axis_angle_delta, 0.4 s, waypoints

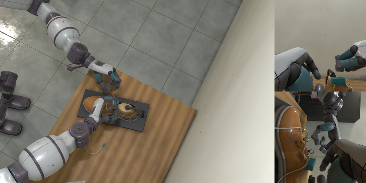R 836 -70 140, 79 35 -51, -34 93 11, 3, tips 24 42 133, 27 75 136, 9 54 93. L 791 22 110, 55 -61 -58, -79 -15 -59, 3, tips 24 -41 133, 26 -75 135, 9 -54 93. Base. Camera 935 -516 1613, -2 35 -94, 98 19 5

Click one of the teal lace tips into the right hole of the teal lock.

right position: -0.5 -0.2 1.7; rotation: 0.50 0.86 -0.04 0.4; gripper: 0.3; thumb: -0.1 -0.1 0.0; index: 0.0 0.0 0.0; middle: 0.0 0.0 0.0
left position: 0.0 0.0 0.0; gripper: 0.3; thumb: 0.0 -0.1 0.0; index: 0.0 0.0 0.0; middle: 0.0 0.0 0.0
base: 0.0 0.0 0.0
